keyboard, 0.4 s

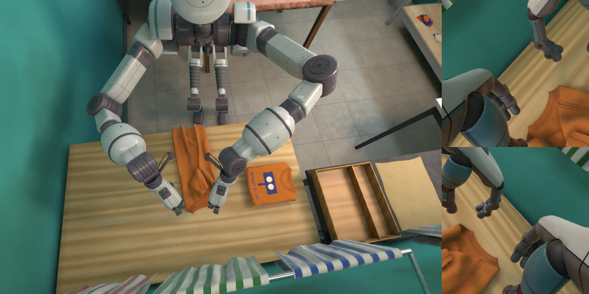R -168 898 79, -1 100 1, 55 1 -84, 42, tips 21 27 153, 29 89 155, 6 89 155. L 10 922 88, 0 100 0, 28 0 96, 43, tips 21 -26 153, 30 -90 154, 6 -90 155. Base. Camera 1814, 3 94 33, 100 -3 0

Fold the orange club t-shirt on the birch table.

B -1 -16 1.4
